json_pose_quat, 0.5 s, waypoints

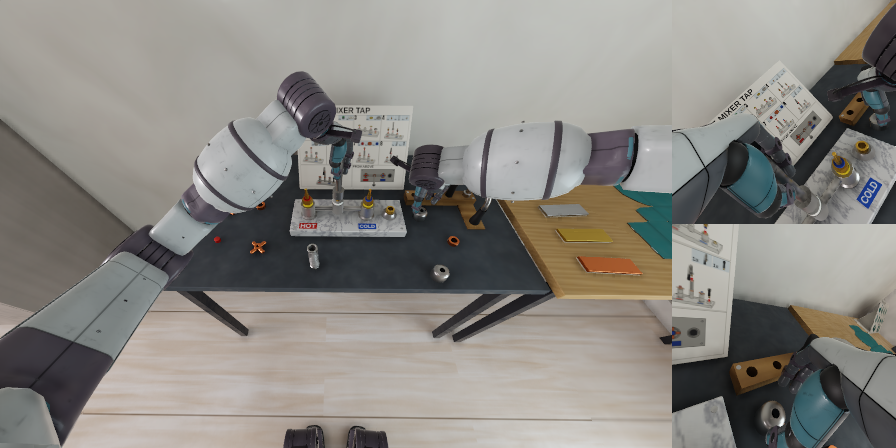R 740 -292 851, 1 -1 -100, 63 -77 2, 60, tips 21 18 153, 34 98 154, 9 99 155. L 723 0 999, 0 0 -100, -93 36 0, 9, tips 22 -41 153, 34 -71 155, 9 -70 154. Base. Head 1 52. Camera 204 1 1408, 62 1 -78, 2 -100 0
{"right": {"position": [0.740, -0.292, 0.851], "rotation": [0.008, 0.942, 0.337, 0.003], "gripper": 0.060, "thumb": [0.021, 0.018, 0.153], "index": [0.034, 0.098, 0.154], "middle": [0.009, 0.099, 0.155]}, "left": {"position": [0.723, 0.000, 0.999], "rotation": [0.000, -0.565, 0.825, 0.001], "gripper": 0.009, "thumb": [0.022, -0.041, 0.153], "index": [0.034, -0.071, 0.155], "middle": [0.009, -0.070, 0.154]}, "base": [0.000, 0.000, 0.000], "head": [0.017, 0.901]}

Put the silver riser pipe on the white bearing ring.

{"right": {"position": [0.740, -0.292, 0.852], "middle": [0.009, 0.098, 0.155]}, "left": {"position": [0.721, 0.000, 0.996], "rotation": [0.003, -0.565, 0.825, -0.001], "gripper": 0.000, "thumb": [0.024, -0.050, 0.151], "index": [0.033, -0.064, 0.153], "middle": [0.008, -0.067, 0.152]}, "head": [0.013, 0.902]}
